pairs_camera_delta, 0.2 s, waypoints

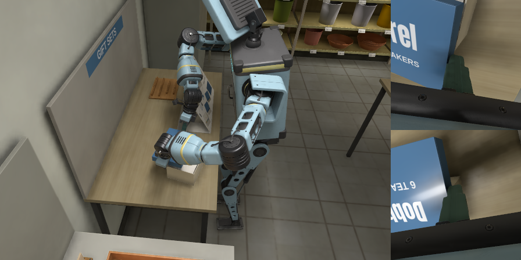R -61 1 1533, -24 79 57, 28 -51 82, 0. L -138 154 1365, -8 47 88, -35 82 -46, 0. Base. Camera 1162, 2 -74 -67

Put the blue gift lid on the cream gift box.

R: position x=+47 y=+12 z=-14 rotation rx=-0.1 ry=+0.7 rz=+0.4 | L: position x=+42 y=+9 z=-9 rotation rx=+0.4 ry=+1.3 rz=+0.8 | base forward=+0 left=+0 turn_left=+0.0
